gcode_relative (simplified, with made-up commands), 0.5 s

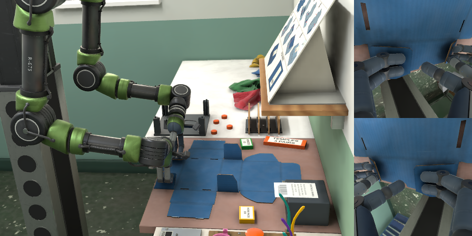R 324 -36 31, 2 48 -88, -3 -87 -48, 24, tips 0 -21 129, 12 20 130, -12 20 131. L 328 57 31, -2 -48 -88, -3 -88 48, 25, tips 0 21 130, 12 -20 130, -12 -21 131. Base. Camera 599 -1331 776, -17 91 -39, 99 15 -7

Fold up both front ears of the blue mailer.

T1 G91 G1 X-0.4 Y1.5 Z-9.9 A0.0 B0.0 C0.0 S25.0
T2 G91 G1 X-0.7 Y-1.3 Z-9.8 A0.0 B0.0 C0.0 S25.6
T2 M100 (middle) 0.0 -0.4 -1.0
